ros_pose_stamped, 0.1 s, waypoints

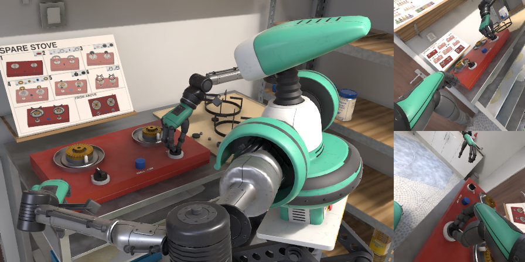R 433 -81 98, 2 1 -100, 37 93 2, 11, tips 15 33 124, 24 60 125, 6 59 126, -10 43 56, -22 42 51. L 478 382 121, 23 -32 -92, -52 76 -39, 90, tips 15 6 125, 21 -99 126, 4 -99 125, -12 -100 122, -28 -99 104. Base. Camera -115 938 729, 38 -81 -44, -89 -44 5
right_pose: {position: {x: 0.4330, y: -0.0814, z: 0.0979}, orientation: {x: 0.191, y: 0.982, z: 0.006, w: 0.010}}
right_gripper: {position: 0.0115}
right_thumb: {thumb_x: 0.0152, thumb_y: 0.0327, thumb_z: 0.1243}
right_index: {index_x: 0.0235, index_y: 0.0595, index_z: 0.1250}
right_middle: {middle_x: 0.0060, middle_y: 0.0587, middle_z: 0.1255}
right_ring: {ring_x: -0.0101, ring_y: 0.0427, ring_z: 0.0562}
right_little: {little_x: -0.0217, little_y: 0.0419, little_z: 0.0512}
left_pose: {position: {x: 0.4784, y: 0.3818, z: 0.1205}, orientation: {x: -0.292, y: 0.935, z: -0.190, w: 0.063}}
left_gripper: {position: 0.0899}
left_thumb: {thumb_x: 0.0154, thumb_y: 0.0057, thumb_z: 0.1248}
left_index: {index_x: 0.0210, index_y: -0.0995, index_z: 0.1257}
left_middle: {middle_x: 0.0041, middle_y: -0.0988, middle_z: 0.1252}
left_ring: {ring_x: -0.0124, ring_y: -0.0999, ring_z: 0.1216}
left_little: {little_x: -0.0280, little_y: -0.0993, little_z: 0.1044}
base: {forward: 0.0000, left: 0.0000, turn_left: 0.000}

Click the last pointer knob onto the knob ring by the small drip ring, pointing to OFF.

right_pose: {position: {x: 0.4329, y: -0.0815, z: 0.0975}, orientation: {x: 0.191, y: 0.982, z: 0.001, w: 0.010}}
right_gripper: {position: 0.0222}
right_thumb: {thumb_x: 0.0152, thumb_y: 0.0271, thumb_z: 0.1243}
right_index: {index_x: 0.0235, index_y: 0.0652, index_z: 0.1250}
right_middle: {middle_x: 0.0060, middle_y: 0.0657, middle_z: 0.1255}
right_ring: {ring_x: -0.0101, ring_y: 0.0417, ring_z: 0.0587}
right_little: {little_x: -0.0217, little_y: 0.0414, little_z: 0.0532}
left_pose: {position: {x: 0.4786, y: 0.3815, z: 0.1209}, orientation: {x: -0.290, y: 0.936, z: -0.189, w: 0.058}}
left_thumb: {thumb_x: 0.0154, thumb_y: 0.0059, thumb_z: 0.1249}
left_index: {index_x: 0.0210, index_y: -0.0996, index_z: 0.1256}
left_middle: {middle_x: 0.0041, middle_y: -0.0990, middle_z: 0.1252}
left_ring: {ring_x: -0.0124, ring_y: -0.0997, ring_z: 0.1216}
left_little: {little_x: -0.0281, little_y: -0.0999, little_z: 0.1047}
base: {forward: -0.0002, left: -0.0004, turn_left: 0.000}
